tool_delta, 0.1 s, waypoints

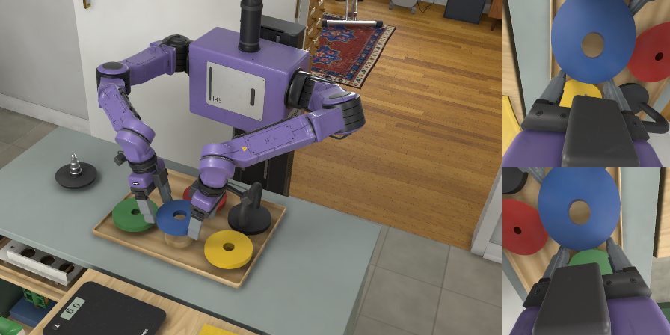R -179 957 1090, 24 96 -11, -40 0 -91, 72. L -66 956 1040, -17 98 8, 40 0 92, 73. Base. Camera 1040, 4 60 80, 100 -6 0

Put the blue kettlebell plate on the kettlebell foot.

R512499458500504500497 L525501460500504501496 B500500500
